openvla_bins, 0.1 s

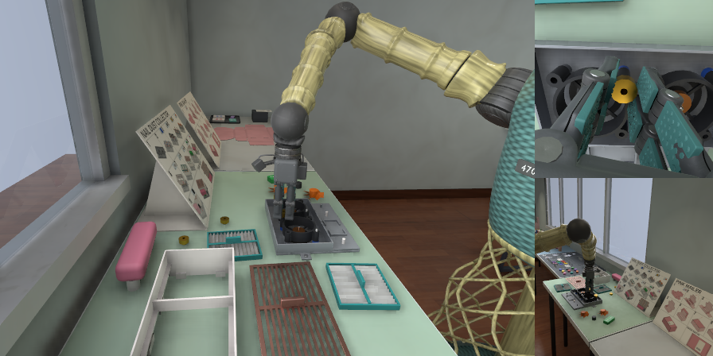R 44 83 782, -3 93 37, 14 -36 92, 21. Base. Camera 426, 4 -93 -36

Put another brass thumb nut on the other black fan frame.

128 128 128 126 165 143 40 128 128 128
